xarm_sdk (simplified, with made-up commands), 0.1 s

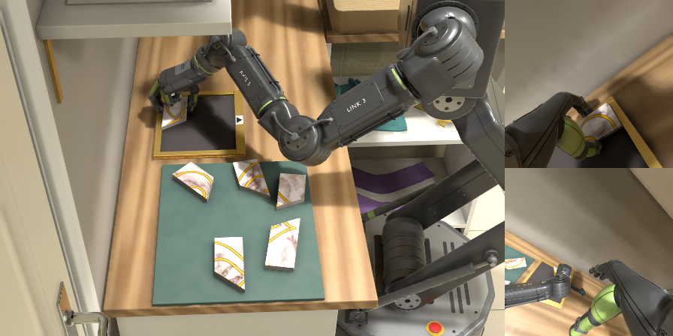R 425 18 367, 0 0 -100, 100 0 0, 96, tips 15 -12 123, 21 106 124, 4 106 125, -13 107 122, -28 104 102. L 600 46 24, 12 0 -99, -98 -13 -12, 50, tips 14 -13 124, 24 -78 125, 6 -78 126, -10 -43 56, -22 -42 51. Base. Camera 288 1382 1085, 7 -73 -68, -100 -9 -1
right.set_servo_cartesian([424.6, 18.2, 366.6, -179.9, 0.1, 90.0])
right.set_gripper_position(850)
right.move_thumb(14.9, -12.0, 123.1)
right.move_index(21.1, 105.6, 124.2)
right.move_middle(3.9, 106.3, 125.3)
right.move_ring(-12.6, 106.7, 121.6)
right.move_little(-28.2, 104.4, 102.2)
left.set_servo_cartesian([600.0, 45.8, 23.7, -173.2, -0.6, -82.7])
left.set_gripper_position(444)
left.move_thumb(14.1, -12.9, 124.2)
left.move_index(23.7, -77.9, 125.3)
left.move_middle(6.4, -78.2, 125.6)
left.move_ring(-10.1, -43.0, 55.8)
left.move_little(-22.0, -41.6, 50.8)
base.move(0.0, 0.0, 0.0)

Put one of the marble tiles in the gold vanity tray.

right.set_servo_cartesian([424.6, 18.1, 366.6, -179.9, 0.1, 90.0])
left.set_servo_cartesian([600.9, 45.9, 23.6, -173.3, -0.6, -82.7])
left.set_gripper_position(500)
left.move_thumb(14.2, -8.9, 124.2)
left.move_index(23.7, -81.9, 125.3)
left.move_middle(6.4, -82.2, 125.6)
left.move_ring(-10.2, -43.3, 55.7)
left.move_little(-21.3, -40.8, 51.5)
